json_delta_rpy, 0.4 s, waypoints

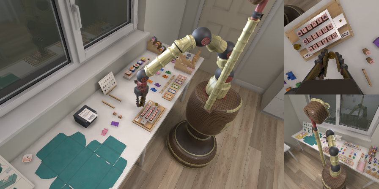R 321 545 87, 0 -1 -100, 15 99 -1, 23. Base. Camera -306 1141 1085, 50 -48 -72, -64 -77 7

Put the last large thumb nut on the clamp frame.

{"arm": {"position": {"x": -91.8, "y": 32.9, "z": -0.3}, "rotation": {"roll": 0.4, "pitch": 0.5, "yaw": 47.9}, "grip": 0.12}, "base": {"forward": 0.0, "left": -0.1, "turn_left": 0.0}}
